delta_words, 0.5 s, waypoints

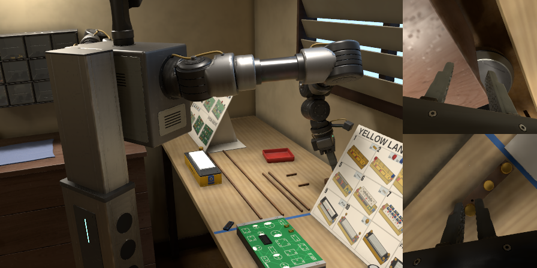R 412 565 1248, 32 94 -11, -29 -1 -96, 17. L -281 535 1683, 0 100 0, 90 0 -44, 47. Base. Camera 1415, -2 32 95, 100 6 0

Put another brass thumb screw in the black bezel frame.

R left 80 up 20 away 50 tipnear 9 ccw 33 tipleft 10 close 16 L left 1 tipaway 0 B500500500
